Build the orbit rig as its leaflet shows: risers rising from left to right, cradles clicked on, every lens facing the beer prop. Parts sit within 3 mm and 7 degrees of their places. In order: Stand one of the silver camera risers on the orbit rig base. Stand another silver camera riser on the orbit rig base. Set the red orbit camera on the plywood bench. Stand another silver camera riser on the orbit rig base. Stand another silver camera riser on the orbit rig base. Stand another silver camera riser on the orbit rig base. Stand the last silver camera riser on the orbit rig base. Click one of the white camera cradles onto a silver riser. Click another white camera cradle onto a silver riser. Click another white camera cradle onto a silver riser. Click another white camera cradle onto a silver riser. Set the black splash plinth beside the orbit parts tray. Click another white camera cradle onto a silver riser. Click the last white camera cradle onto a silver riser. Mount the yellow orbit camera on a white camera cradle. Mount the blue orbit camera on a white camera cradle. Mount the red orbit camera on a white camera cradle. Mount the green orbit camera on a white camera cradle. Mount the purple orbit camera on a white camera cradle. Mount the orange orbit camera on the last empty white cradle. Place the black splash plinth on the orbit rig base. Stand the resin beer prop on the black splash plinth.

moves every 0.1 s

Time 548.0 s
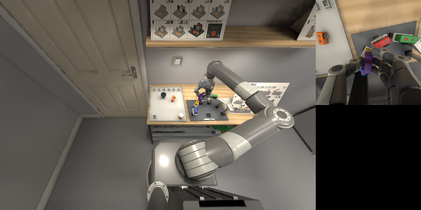C556 R600675391504600498599496486020t500478676i530516676m500521679r470520678e633609300

R551490499499465499500e507520485
R551490498499466499500e506521488
R552490499500468499500e504520489
R552491499500471499500e502519493
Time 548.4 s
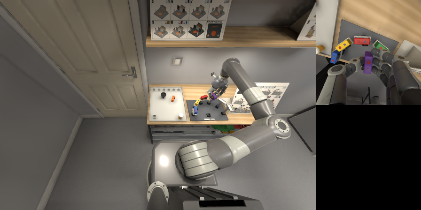C556 R623671390505600500592495538020t500478676i530516676m500521679r470520678e635619294

R551496499500475499500e501518495
R548503499500479499500r500496499e499521498
R539512499500485499500
R526520500500491499500
